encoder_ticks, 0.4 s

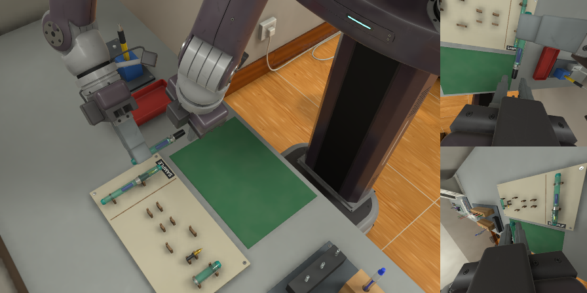R joints 1 71 -7 93 68 48 -59, 507 -42 154, 1 69 -73, -1 -73 -69, 11. L joints -23 35 37 87 52 24 -25, 409 -37 159, -3 -34 -94, 1 -94 33, 26. Torso joints 820. Base. Camera 644 347 721, -36 -46 -81, -78 62 0
2057,2850,1974,3111,2820,2592,1375,11,1785,2450,2463,3035,2643,2320,1759,26,820,0,0,2048

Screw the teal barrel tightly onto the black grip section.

2066,2846,1986,3130,2870,2593,1427,0,1799,2420,2466,3088,2708,2323,1858,26,820,0,0,2048
